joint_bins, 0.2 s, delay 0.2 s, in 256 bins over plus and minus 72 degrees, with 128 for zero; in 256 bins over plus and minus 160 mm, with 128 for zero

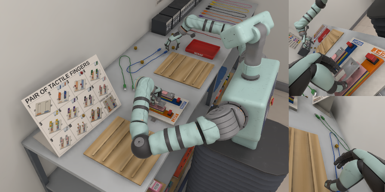R joints 48 77 -32 77 124 -71 -17, 569 -422 931, 2 3 -100, 77 63 4, 42, tips 12 12 104, 18 66 105, 4 66 105. L joints 61 48 -45 111 113 -82 -2, 436 53 925, 0 -3 -100, 1 100 -3, 29, tips 13 -18 104, 18 -60 105, 3 -60 106. Torso joints 215. Base. Camera 15 927 1847, 36 -64 -68, -87 -50 1

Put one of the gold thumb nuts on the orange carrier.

135 122 128 105 126 125 123 133 128 128 128 128 128 128 128 128 128 128 128 128 128 128 128 128 46 128 128 128 128 128 128 128 128 128 128 128 128 128
